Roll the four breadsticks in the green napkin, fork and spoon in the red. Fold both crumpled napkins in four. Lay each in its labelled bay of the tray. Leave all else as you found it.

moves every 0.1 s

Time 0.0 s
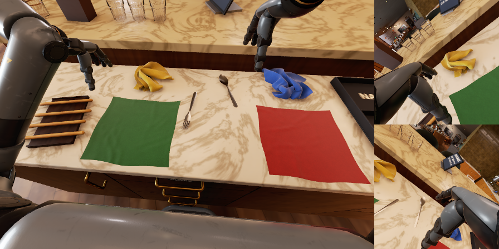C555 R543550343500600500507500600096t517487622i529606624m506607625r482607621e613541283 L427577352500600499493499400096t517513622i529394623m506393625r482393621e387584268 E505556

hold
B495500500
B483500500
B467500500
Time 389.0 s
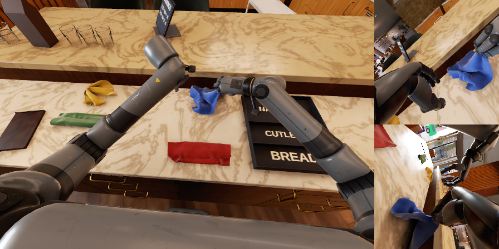C555 R535614376482575563405471507000t514540624i523547624m506551626r487548621e605592267 L490604373500600500484500401039t517481623i526425625m506425625r485425621e427598293 E505556

R500490500e498486499 L500490500e500485498
hold
hold
hold
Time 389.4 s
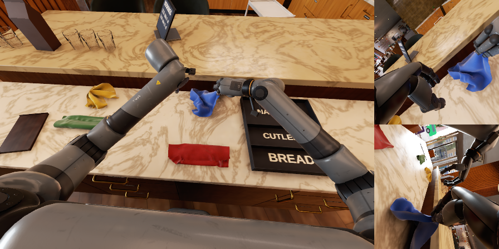C555 R536616377482575563405471507000t514540624i523547624m506551626r487548621e605592267 L490606373500600500484500401039t517481623i526425625m506425625r485425621e427598293 E505556

hold
hold
hold
hold
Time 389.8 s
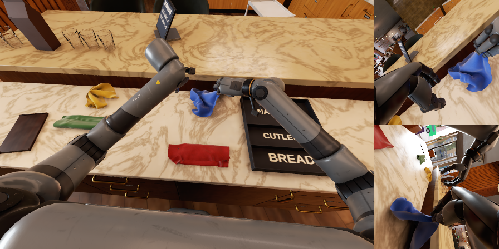C555 R536616377482575563405471507000t514540624i523547624m506551626r487548621e605592267 L490606373500600500484500401039t517481623i526425625m506425625r485425621e427598293 E505556

hold
hold
hold
hold
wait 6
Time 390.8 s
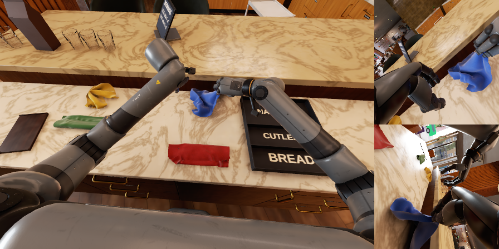C555 R536616377482575563405471507000t514540624i523547624m506551626r487548621e605592267 L490606373500600500484500401039t517481623i526425625m506425625r485425621e427598293 E505556

hold
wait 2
R499495500499501501500 L498500498501501500500
R499489500499503503500 L496500495501502500500
R498482499498506505500 L493500492502503499500
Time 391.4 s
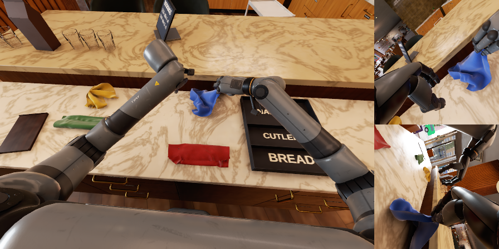C555 R535614377481575563405469509000t514540624i524548624m506551626r487548621e605592266 L489606372500600501483501402039t517481623i526425625m506425625r485425621e426599291 E505556

R498477498496508506500 L492501491504504499500
R497473498496509507500 L491502489505505499500
R497471498496510508500 L491502488504506499500
R497471498496510508500 L492502488504506499500
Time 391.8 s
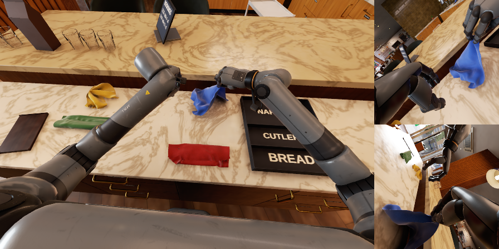C555 R534603376482577561411461523000t514541624i524548624m506551626r487548621e605593266 L485607368502600507476508403039t517481623i526425625m506425625r485425621e420601285 E505556

R498471498496510508500 L493502489505505499500
R498471497496510508500 L494503489505505498500
R499471497496510508500 L495503488505505498500
R499471497496509508500 L496503488505505498500
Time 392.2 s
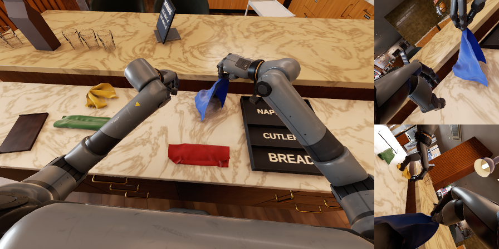C555 R533591375481579558421453539000t514541624i524548624m506551626r487548621e603595266 L483608363505599515468516406039t517481623i526425625m506425625r485425621e414604277 E505556

R499471497496509507500 L497503488505505498500
R499471496496509507500 L498504489506505498500
R500471495496509508500 L499504489506505498500
R500471494496509507500 L500504488506505498500
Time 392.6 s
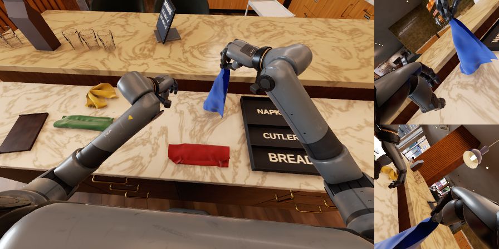C555 R533578373479580556433447552000t514541624i524548624m506551626r487548621e600596268 L482609359510597523462525411039t517481623i526425625m506425625r485425621e409606268 E505556

R500471494496509507500 L499504488506505497500
R499471494496509507500 L499504488506505496500
R499471493496509507500 L500505488506505497500
R500472492496509507500 L501505489506505497500
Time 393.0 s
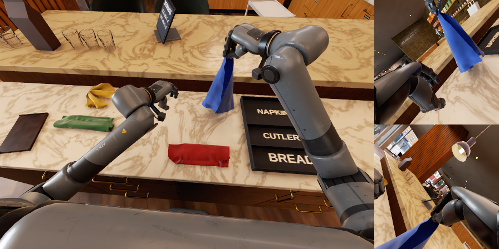C555 R533566370478582553446444563000t514541624i524548624m506551626r487548621e597596272 L482611354516594531457535417039t517481623i526425625m506425625r485425621e406607259 E505556

R500472492496509507500 L501505489506505496500
R500474492497509507500 L502505489507504496500
R499476493497508506500 L502505490506504497500
R499481494497506504500 L502504492504503497500
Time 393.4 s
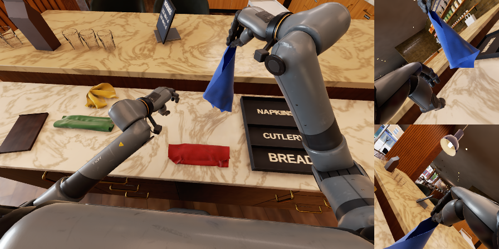C555 R533554366476582552461443572000t514541624i524548624m506551626r487548621e595594277 L483613349523590538454545423039t517481623i526425625m506425625r485425621e404607249 E505556

R500486496498503503500 L502503495503502498500
R500494498
R500498499500501500500
R500500500
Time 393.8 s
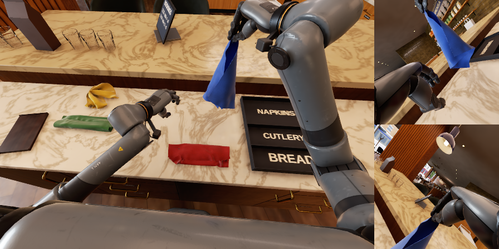C555 R533551365476582551465443575000t514541624i524548624m506551626r487548621e594593279 L484614348525588540453547425039t517481623i526425625m506425625r485425621e404608246 E505556

hold
hold
hold
E495493
